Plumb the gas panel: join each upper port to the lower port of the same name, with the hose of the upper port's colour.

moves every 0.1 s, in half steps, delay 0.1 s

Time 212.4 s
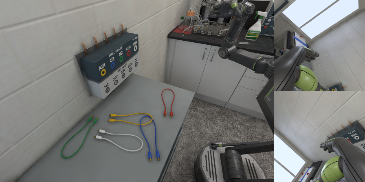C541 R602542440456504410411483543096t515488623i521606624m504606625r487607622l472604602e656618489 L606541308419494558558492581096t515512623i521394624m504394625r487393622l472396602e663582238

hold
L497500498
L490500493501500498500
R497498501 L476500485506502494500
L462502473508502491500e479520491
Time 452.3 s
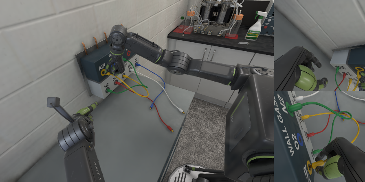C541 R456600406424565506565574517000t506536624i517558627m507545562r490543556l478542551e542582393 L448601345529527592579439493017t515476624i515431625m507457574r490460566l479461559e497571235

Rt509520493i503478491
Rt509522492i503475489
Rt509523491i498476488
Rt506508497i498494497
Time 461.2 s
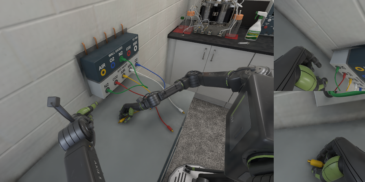C541 R470669381449570450430500571014t516527624i515567625m506544573r490540565l479539559e579629423 L448601345529527592579439493017t515476624i515431625m507457574r490460566l479461559e497571235

R502506501t501523493i503478493m500500497r500500497
R502506501t501521493i503481493m500500497l501500497e496498500
Rm500500497r500500497e494496501
Rm500500497l501501498
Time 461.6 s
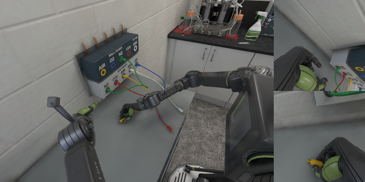C541 R470669381449570450430499571003t517534623i516559624m506544570r491540562l479539556e579628423 L448601345529527592579439493017t515476624i515431625m507457574r490460566l479461559e497571235

Ri503483494m500500497r499500497l500500498
Rt500518494m500500497r499500497l500500498
hold
Rt500519493i502481492m500500497r500501498l500501498
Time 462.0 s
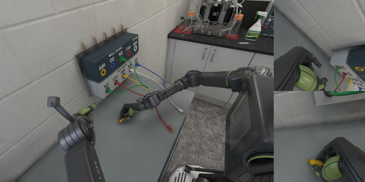C541 R470669381449570450430500571002t518534623i517559624m506544566r490540559l479540554e579628423 L448601346529527592579439493017t515476624i515431625m507457574r490460566l479461559e497571235

hold
hold
Rt500519493m500501498r500501498l500501499
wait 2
R504500500t501522492i504479491r500502499l500501499
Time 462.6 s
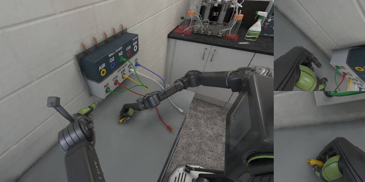C541 R470669381449570450430499571003t517534623i516559624m506545563r490542556l478541552e579628423 L448601345529527592579439493017t515476624i515431625m507457574r490460566l479461559e497571235

R504496500t501524491i504477490
R503492499t501524490i500476489
R502488501i495478490
R503480499t503522491i503478491
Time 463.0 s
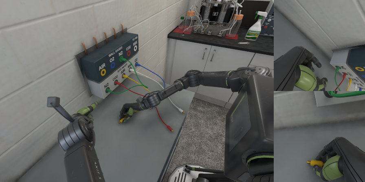C541 R470668381450571450430500571002t515535623i516559624m506545562r490543556l478542551e579628423 L448601345529527592579439493017t515476624i515431625m507457574r490460566l479461559e497571235

R503470499t502514495i502486495
R503466499t502511497i502489497
R502466501
R502478501i502488496
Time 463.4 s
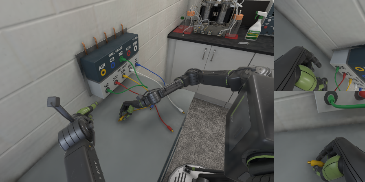C541 R470663381449570450430500571003t514534624i516560625m506545562r490543555l478542551e578626424 L448601345529527592579439493017t515476624i515431625m507457574r490460566l479461559e497571235

hold
hold
hold
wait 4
R504492498499504502500t502514496i502487496
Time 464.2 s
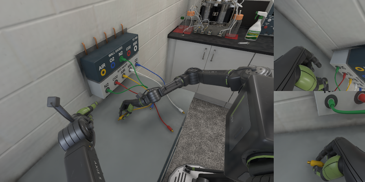C541 R470661381449570450430500571003t514534624i516559625m506545562r490543555l478542551e578625425 L448601345529527592579439493017t515476624i515431625m507457574r490460566l479461559e497571235

R507480493496508502500
R508464484492514502500
R509452479488520504500e489502491
R511442476484526506500e484504487
